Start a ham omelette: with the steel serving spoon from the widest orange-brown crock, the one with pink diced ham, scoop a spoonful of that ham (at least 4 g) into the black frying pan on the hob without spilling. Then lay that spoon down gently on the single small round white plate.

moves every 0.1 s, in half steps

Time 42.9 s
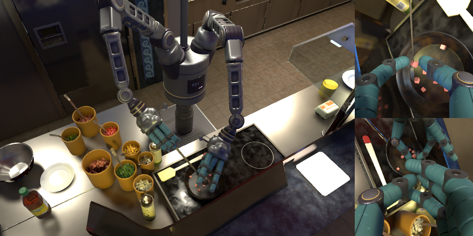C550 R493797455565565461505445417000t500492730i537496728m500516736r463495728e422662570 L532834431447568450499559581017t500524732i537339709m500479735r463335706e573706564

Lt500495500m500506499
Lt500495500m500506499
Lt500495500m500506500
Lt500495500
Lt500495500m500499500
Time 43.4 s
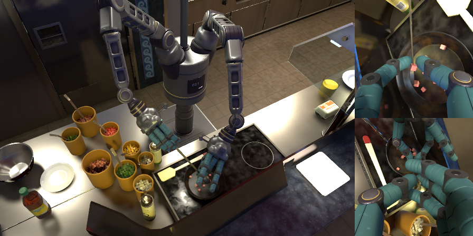C550 R493797455565565461505445417000t500492730i537496728m500516736r463495728e422662570 L531834431447568450499559581003t500518732i537339709m500486735r463335706e573706564

Lt500495500
Lt500495500
Lt500495500
Lt500494500
Lt500497500m500501500
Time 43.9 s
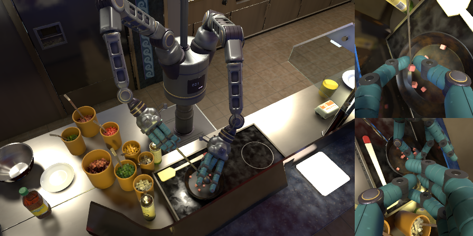C550 R493797455565565461505445417000t500492730i537496728m500516736r463495728e422662570 L532834431447568450499559581000t500512732i537339709m500483735r463335706e573706564

Lt500498498i500499499m500505498r500503502
Lt500498498i500502502m500506498r500505505
Lt500498499i500503503r500507506
Li500503503r500509507
Li500503502r500506505
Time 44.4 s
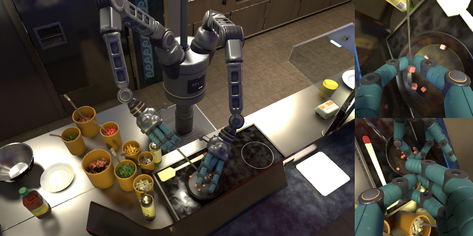C550 R493797455566565461505445417000t500492730i537496728m500516736r463495728e421662570 L532834431447568450499559581000t500511732i537342712m500486734r463343713e573706564

Lr500506504
R501496504500502502500 Lr500505504
Lr500504503
Li500495496r500503502
hold
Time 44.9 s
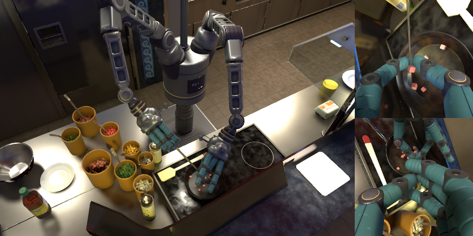C550 R493797455565565461505445417000t500492730i537496728m500516736r463495728e422662570 L532834431447568450499559581000t500510732i537350719m500486734r463351719e573706564

hold
hold
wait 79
Lt500499499i500494495m500502499r500498499
Lt500504500m500499500r500492494
Lt500510500i500493495m500495500r500487490
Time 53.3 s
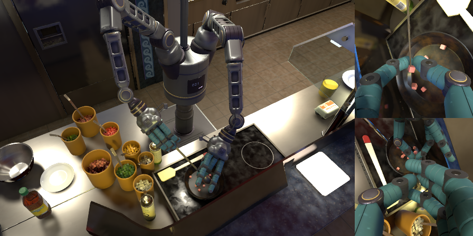C550 R493797455565565461505445417000t500492730i537496728m500516736r463495728e422662570 L532834431447568450499559581000t500512732i537347716m500485734r463347716e573706564

Lt500511500i500494495m500494500r500487489
Lt500509500i500494494
R503494504 Li500493493
Lt500502500
Li500495496
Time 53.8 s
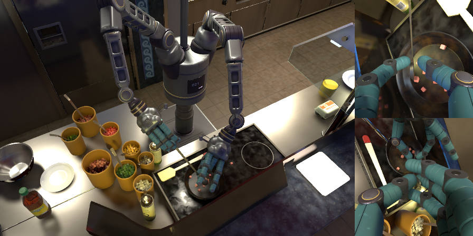C550 R493797455564566461505445417000t500492730i537496728m500516736r463495728e422662570 L532834431447568450499559581014t500522732i537337707m500480734r463336707e573706564

Lt500506500m500494500
L502496502
L506494501
L514494498t500503500m500497500
L522496496t500502500
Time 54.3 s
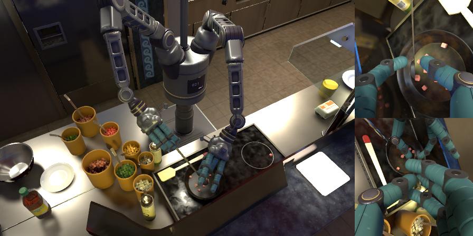C550 R493797455565566461505445417000t500492730i537496728m500516736r463495728e422661570 L533833430447568450499559581026t500528732i537336706m500474734r463336707e573707564

L528502495
L526502498
L520502499
R501496504498498498500 L512498500
hold
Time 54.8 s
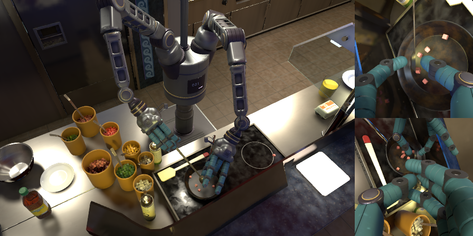C550 R493797455565565461506444417000t500492730i537496728m500516736r463495728e422662570 L538835429447568450499559581028t500529732i537336706m500473734r463336706e575710563

hold
hold
R501494504
hold
hold
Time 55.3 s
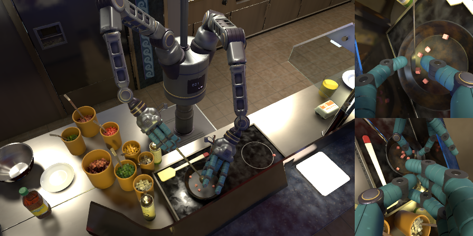C550 R493797455565565461506444417000t500492730i537496728m500516736r463495728e422662570 L538835429447568450499559581028t500529732i537336706m500473734r463336706e575709564

L501496504
hold
hold
hold
hold
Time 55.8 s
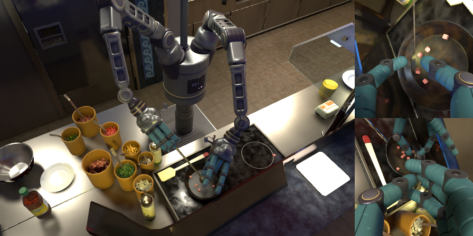C550 R493797455565565461505444417000t500492730i537496728m500516736r463495728e422662570 L538835429447568450499559581028t500529732i537336706m500473734r463336706e575709564

hold
hold
hold
hold
hold
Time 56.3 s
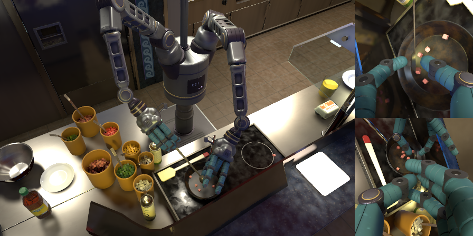C550 R493797455565565461505444417000t500492730i537496728m500516736r463495728e422662570 L538835429447568450499559581028t500529732i537336706m500473734r463336706e575709564

hold
hold
hold
hold
hold
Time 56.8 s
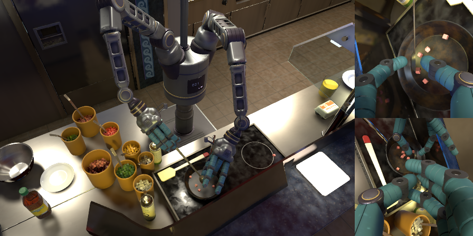C550 R493797455565565461505444417000t500492730i537496728m500516736r463495728e422662570 L538835429447568450499559581028t500529732i537336706m500473734r463336706e575709564

hold
hold
hold
hold
hold
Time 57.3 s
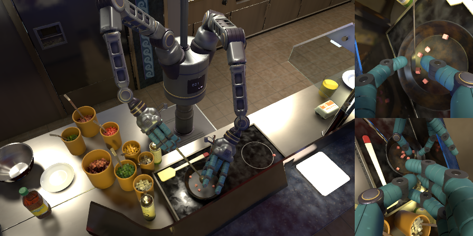C550 R493797455565565461505444417000t500492730i537496728m500516736r463495728e422662570 L538835429447568450499559581028t500529732i537336706m500473734r463336706e575709564

hold
hold
hold
hold
hold
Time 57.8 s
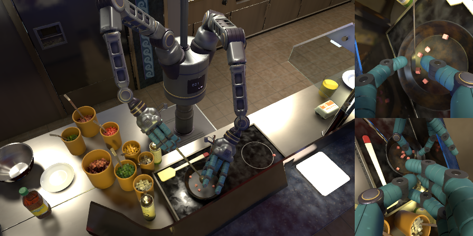C550 R493797455565565461505444417000t500492730i537496728m500516736r463495728e422662570 L538835429447568450499559581028t500529732i537336706m500473734r463336706e575709564

hold
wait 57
L502494500
L503494493
L506496489
L510502488
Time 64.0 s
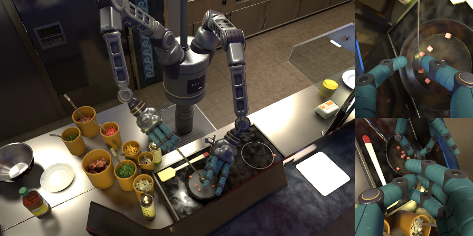C550 R493797455565565461505444417000t500492730i537496728m500516736r463495728e422662570 L539835427447568450499559581028t500529732i537336706m500473734r463336706e575711563

L515506491
L515508493
L513506494
L512508496
L512510496
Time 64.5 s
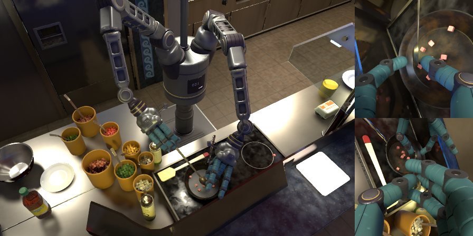C550 R493797455565565461505444417000t500492730i537496728m500516736r463495728e422662570 L542838424447568450499559581028t500529732i537336706m500473734r463336706e576716561

L513508494
L513506494
L512506496
L510504498
L506502499
